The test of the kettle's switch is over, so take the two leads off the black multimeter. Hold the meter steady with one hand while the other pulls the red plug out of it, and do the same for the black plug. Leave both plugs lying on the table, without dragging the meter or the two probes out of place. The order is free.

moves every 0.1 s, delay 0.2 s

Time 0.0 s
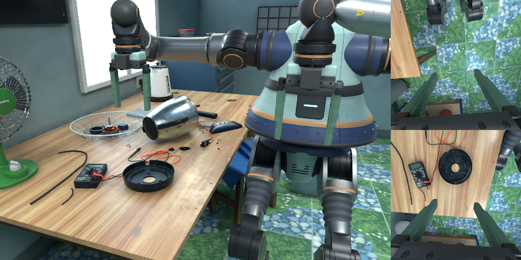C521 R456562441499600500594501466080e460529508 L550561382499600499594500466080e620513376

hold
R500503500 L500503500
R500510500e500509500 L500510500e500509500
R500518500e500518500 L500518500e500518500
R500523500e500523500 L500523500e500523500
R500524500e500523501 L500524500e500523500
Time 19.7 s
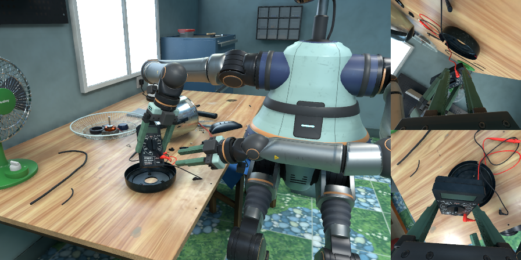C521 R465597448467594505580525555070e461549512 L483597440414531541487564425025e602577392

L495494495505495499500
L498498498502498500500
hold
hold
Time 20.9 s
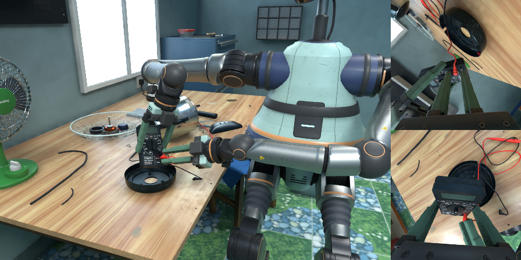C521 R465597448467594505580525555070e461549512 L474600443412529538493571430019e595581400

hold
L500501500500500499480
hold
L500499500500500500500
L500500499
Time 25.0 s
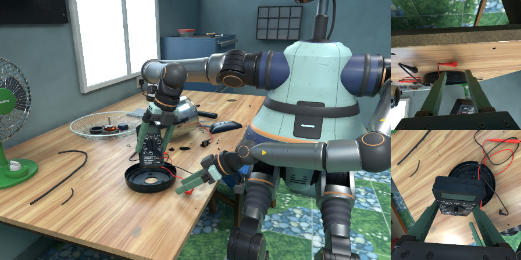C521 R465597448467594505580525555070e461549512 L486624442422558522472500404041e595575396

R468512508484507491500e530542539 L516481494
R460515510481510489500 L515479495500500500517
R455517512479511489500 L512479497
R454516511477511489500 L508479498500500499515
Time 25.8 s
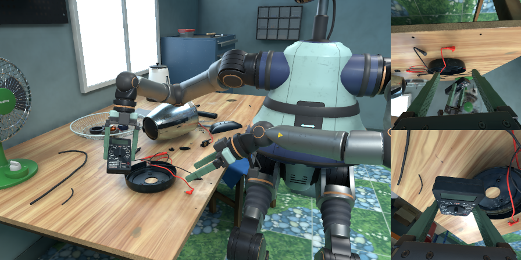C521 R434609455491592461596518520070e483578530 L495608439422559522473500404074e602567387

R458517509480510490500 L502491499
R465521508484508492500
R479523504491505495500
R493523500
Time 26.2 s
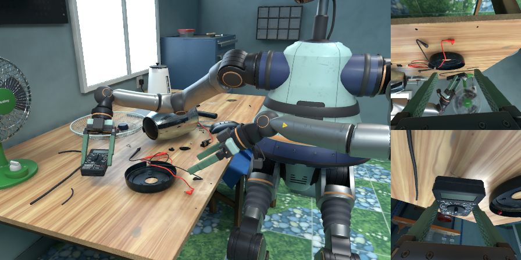C521 R415616460498576435600505502070e482583524 L497602438422559522473500404080e603564386

R499518499
R500512499500500500511e501501500
R500505499500500500500
R500502500
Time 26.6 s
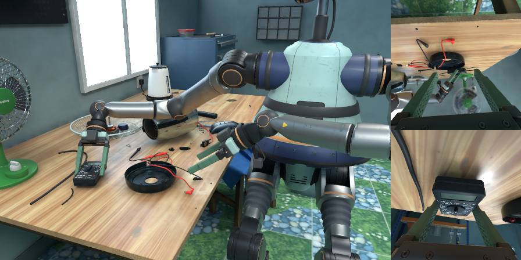C521 R411626461498573431600502499074e482585522 L497603438422559522473500404080e603565386

hold
hold
hold
hold
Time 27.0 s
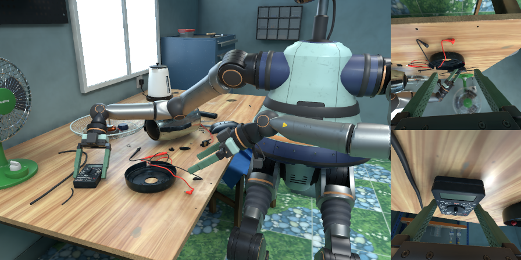C521 R411626461498573431600502499080e481585522 L497603438422559522473500404080e603565386

hold
hold
R500491503
R500481506
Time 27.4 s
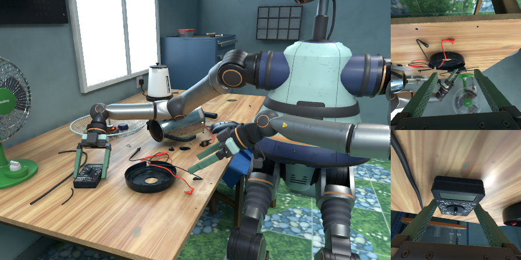C521 R411626461498573432600502499080e481585522 L497603438422559522473500404080e603565386

R501473508
R501469508
R501464510
R500464510
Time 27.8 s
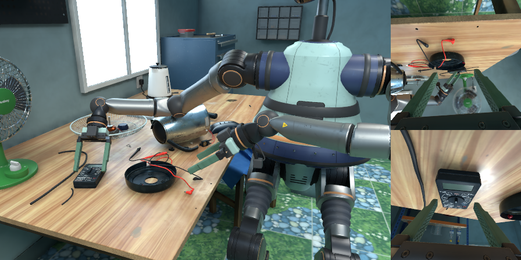C521 R412617464498573432600502499080e481582525 L497603438422559522473500404080e603565386

R500471508
R501481506
R500490503
hold
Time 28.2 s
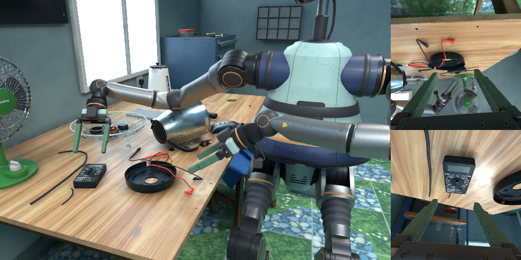C521 R412603468498573432600502499080e480579527 L497603438422558522473500404080e603565386

R500500500
hold
hold
R500498500e501496502 L500497500e500496500
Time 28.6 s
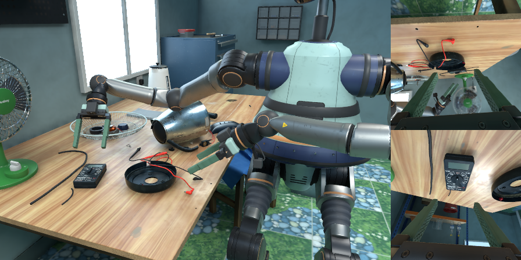C521 R412602468498573431600502499080e480578527 L497603438422559522473500404080e603565386

R500493500e500491502 L500492500e500491500
R500487500e500486500 L500487501e500486500
R500483500e500482500 L500483500e500482500
R500479500e500480500 L500479500e500479500
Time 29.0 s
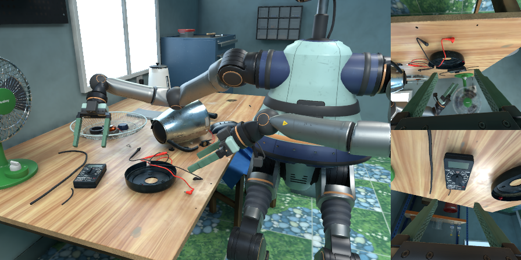C521 R412599468498573432600502499080e480575527 L497599438422558522473500404080e603561386

R500475500e499479500 L500475500e500477499
R500475499e499479500 L500475500e500477499
R500478500e500480500 L500479500e500479500
R500480500e500480500 L500481500e500480500
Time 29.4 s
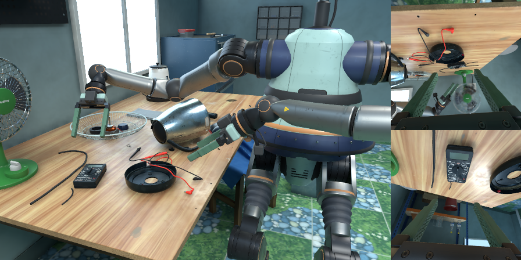C521 R412590468498573431600502499080e480565527 L497590439422558522473500404080e602551385

R500482500e500480500 L500482500e500481500
R500481500e500480500 L500481500e500481500
R500479500e500480500 L500479500e500480500
R500480500e500480500 L500480500e500481500
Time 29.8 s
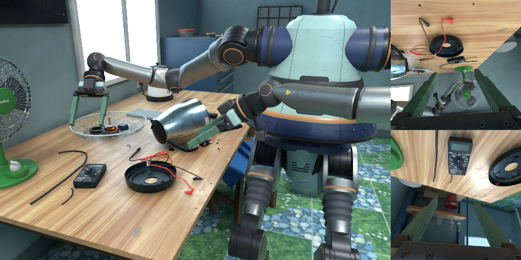C521 R412581468498573432600502499080e480556527 L497581439422559522473500404080e602542385

R500482500e501481500 L500481500e500481500
R500481500e500481500 L500481500e500481500
R500481500e500481500 L500481500e500481500
R500480500e500480500 L500480500e500480500
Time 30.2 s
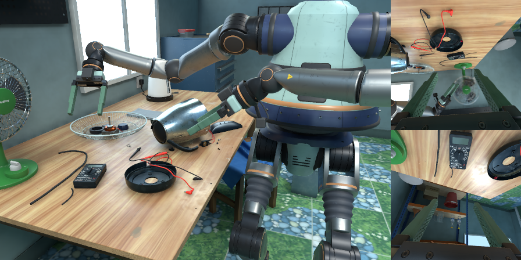C521 R412572468498573432600502499080e480548527 L497572439422559522473500404080e602534385

R500480500e500480500 L500480500e500480500
R500480500e500480500 L500480500e500480500
R500481500e500481500 L500482500e500481500
R500482500e500481500 L500482500e500481500
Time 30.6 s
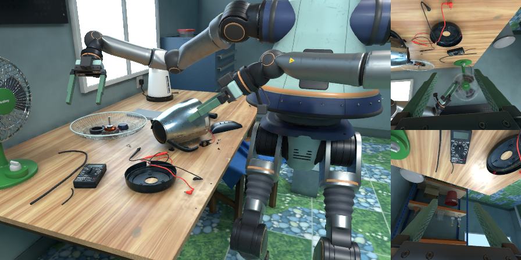C521 R412562468498573431600502499080e480539527 L497562439422559522473500404080e602525385

R500482500e501481500 L500481500e500482500
R500481500e501480500 L500480500e500481500
R500481500e501480500 L500481500e500481500
R500484500e501481500 L500484499e500482501
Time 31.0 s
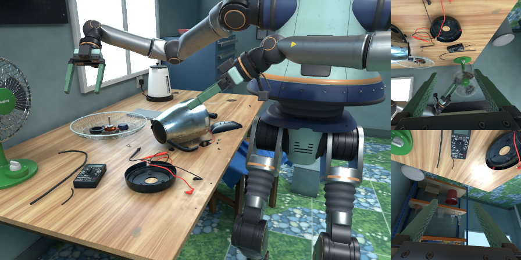C521 R412554468498573432600502499080e480530527 L497554439422559522473500404080e603516385

R500489500e501485500 L500489500e501487501
R500494500 L500494500e500491500
R500498500 Le500498500
hold
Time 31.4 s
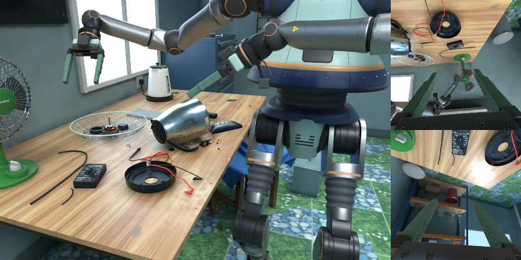C521 R412549468498573432600502499080e480524527 L497549438422558522473500404080e603510386

hold
hold
hold
R510508505504496502497
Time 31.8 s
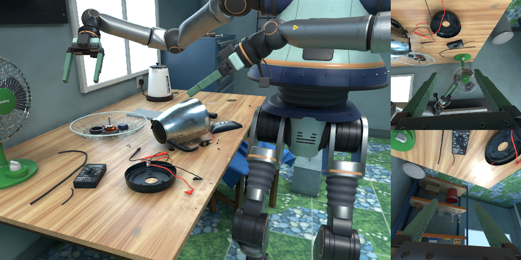C521 R412549468498573431600502499080e480524527 L497549438422559522473500404080e603511386

R522517511508491504491
R534526517513486505500
R542533521517483506494
R546537524519480508500
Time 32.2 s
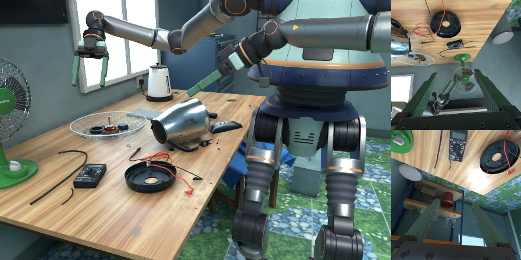C521 R420555472502580440599506512071e485526531 L497549438422559522473500404080e603511386

R546536525520479508494
R545535524520479507500
R544535524520479507495e528503514
R543534524520479508500e529504512
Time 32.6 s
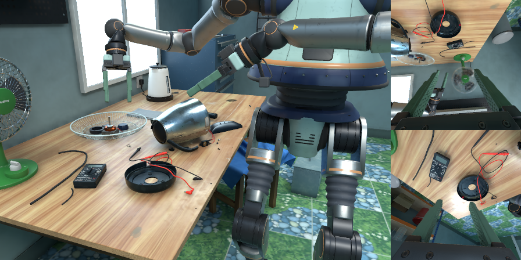C521 R440572482505595468590510543059e497526540 L497549438422559522473500404080e603510386

R542533524520479508494e530507509
R542533524520479508500e532507507
R542533524520479508494e536508505
R541532524520479508500e539509502
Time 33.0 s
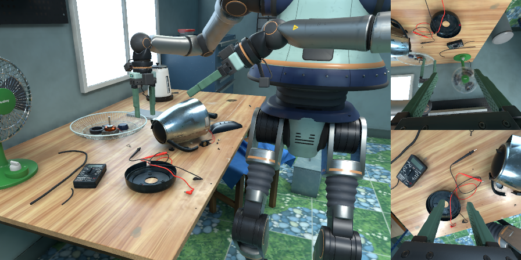C521 R459587493498600499570502571048e511529545 L497549438422559522473500404080e603511386

R541533524520479508494e544509499
R540532523520480507500e538501502
R537528521518482507500
R529521516513487506500
